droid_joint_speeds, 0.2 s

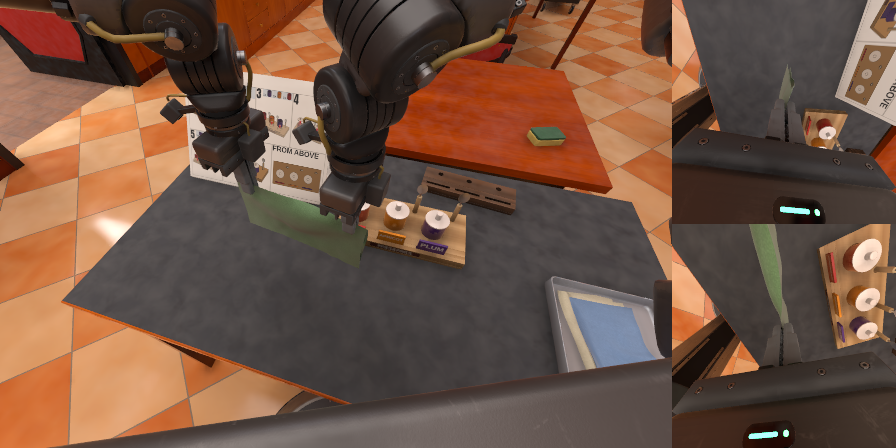R joints 123 10 -102 124 -66 23 147, 390 -65 232, 1 0 -100, 85 -53 0, 2. L joints 121 13 -111 103 -70 26 -124, 499 102 232, 0 0 -100, 85 -53 0, 2. Torso joints 658. Base. Head -7 53. Camera 124 -9 586, 60 -7 -80, -12 -99 0

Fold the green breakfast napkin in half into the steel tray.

[0.05, 0.04, -0.02, -0.17, -0.05, 0.12, -0.16, 0.97, 0.05, -0.10, -0.05, -0.30, -0.04, 0.13, -0.29, 0.97, 0.000, 0.000, 0.000, 0.00, 0.00, 0.00]
